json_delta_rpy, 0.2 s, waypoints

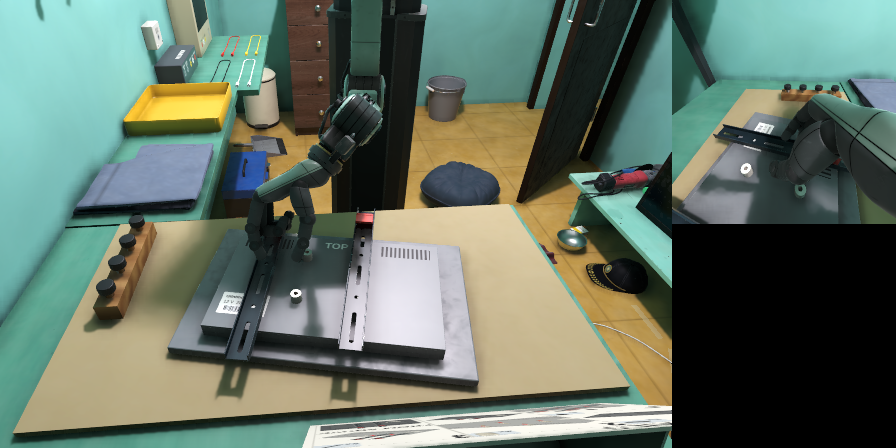R 618 -66 105, 59 7 -80, 11 -99 -1, 25, tips 19 25 148, 20 87 150, 8 52 89, -13 48 80. Base. Camera 1128 142 595, -76 -16 -62, -20 98 -1

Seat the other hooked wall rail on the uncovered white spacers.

{"arm": {"position": {"x": -7.9, "y": -26.3, "z": -2.9}, "rotation": {"roll": -0.2, "pitch": -1.1, "yaw": 0.0}, "thumb": {"thumb_x": 0.2, "thumb_y": 0.3, "thumb_z": 0.0}, "index": {"index_x": -0.1, "index_y": 0.1, "index_z": 0.0}, "middle": {"middle_x": 0.0, "middle_y": 0.0, "middle_z": 0.1}, "ring": {"ring_x": 0.0, "ring_y": 0.0, "ring_z": 0.6}}, "base": {"forward": 0.1, "left": 0.0, "turn_left": 0.0}}
